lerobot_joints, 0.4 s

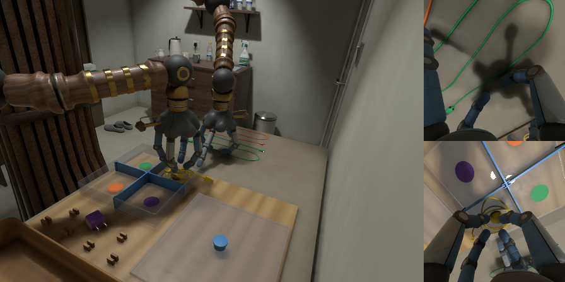R joints 35 36 -86 97 36 -97 -49, 584 -35 70, 1 0 -100, -25 97 0, 35, tips 0 -27 179, 27 0 179, 0 27 179, -27 0 179. L joints 39 74 -127 91 69 -54 -115, 613 202 9, 0 0 -100, 100 1 0, 34, tips 0 27 162, 146 0 157, 0 -27 163, -146 0 157. Torso joints 513. Base. Camera 950 -591 483, -37 81 -45, 89 44 7
{"right_j1.pos": 35.3, "right_j2.pos": 36.1, "right_j3.pos": -85.7, "right_j4.pos": 96.7, "right_j5.pos": 35.9, "right_j6.pos": -97.5, "right_j7.pos": -49.3, "right_grip.pos": 18, "right_thumb_x.pos": 0.0, "right_thumb_y.pos": -27.1, "right_thumb_z.pos": 179.1, "right_index_x.pos": 27.1, "right_index_y.pos": 0.0, "right_index_z.pos": 178.8, "right_middle_x.pos": 0.0, "right_middle_y.pos": 27.0, "right_middle_z.pos": 178.8, "right_ring_x.pos": -26.9, "right_ring_y.pos": 0.0, "right_ring_z.pos": 178.9, "left_j1.pos": 38.9, "left_j2.pos": 74.2, "left_j3.pos": -127.4, "left_j4.pos": 91.3, "left_j5.pos": 69.4, "left_j6.pos": -54.3, "left_j7.pos": -114.8, "left_grip.pos": 17, "left_thumb_x.pos": 0.0, "left_thumb_y.pos": 26.8, "left_thumb_z.pos": 162.4, "left_index_x.pos": 146.4, "left_index_y.pos": 0.4, "left_index_z.pos": 157.2, "left_middle_x.pos": 0.0, "left_middle_y.pos": -26.7, "left_middle_z.pos": 162.9, "left_ring_x.pos": -146.3, "left_ring_y.pos": 0.1, "left_ring_z.pos": 157.1, "t1.pos": 513.0, "forward.pos": 0.0, "left.pos": 0.0, "turn_left.pos": 0.0}

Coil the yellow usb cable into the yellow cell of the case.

{"right_j1.pos": 35.6, "right_j2.pos": 46.0, "right_j3.pos": -95.4, "right_j4.pos": 96.4, "right_j5.pos": 45.6, "right_j6.pos": -89.9, "right_j7.pos": -89.6, "right_grip.pos": 18, "right_thumb_x.pos": 0.0, "right_thumb_y.pos": -27.1, "right_thumb_z.pos": 179.1, "right_index_x.pos": 27.0, "right_index_y.pos": 0.0, "right_index_z.pos": 178.5, "right_middle_x.pos": -0.1, "right_middle_y.pos": 27.1, "right_middle_z.pos": 178.8, "right_ring_x.pos": -26.8, "right_ring_y.pos": 0.0, "right_ring_z.pos": 178.6, "left_j1.pos": 38.9, "left_j2.pos": 74.2, "left_j3.pos": -127.4, "left_j4.pos": 91.3, "left_j5.pos": 69.4, "left_j6.pos": -54.3, "left_j7.pos": -114.8, "left_grip.pos": 17, "left_thumb_x.pos": 0.0, "left_thumb_y.pos": 26.2, "left_thumb_z.pos": 162.5, "left_index_x.pos": 146.5, "left_index_y.pos": 0.4, "left_index_z.pos": 157.0, "left_middle_x.pos": 0.0, "left_middle_y.pos": -26.4, "left_middle_z.pos": 162.5, "left_ring_x.pos": -146.1, "left_ring_y.pos": -0.4, "left_ring_z.pos": 157.4, "t1.pos": 513.2, "forward.pos": 0.0, "left.pos": 0.0, "turn_left.pos": 0.0}
